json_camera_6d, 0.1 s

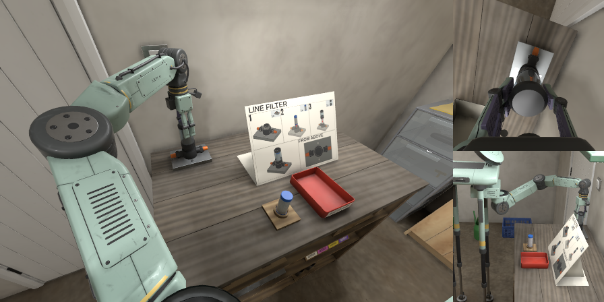R -165 -87 663, -1 78 63, -62 -49 61, 54. Base. Head -21 39. Camera 508, 0 -78 -63
{"arm": {"position": [-0.165, -0.087, 0.663], "rotation": [-0.783, 0.387, -0.487, -0.622, -0.494, 0.608], "gripper": 0.054}, "base": [0.000, 0.000, 0.000], "head": [-0.367, 0.681]}

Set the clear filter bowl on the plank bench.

{"arm": {"position": [-0.163, -0.088, 0.661], "rotation": [-0.560, 0.517, -0.647, -0.828, -0.354, 0.434], "gripper": 0.045}, "base": [0.000, 0.000, 0.000], "head": [-0.365, 0.681]}
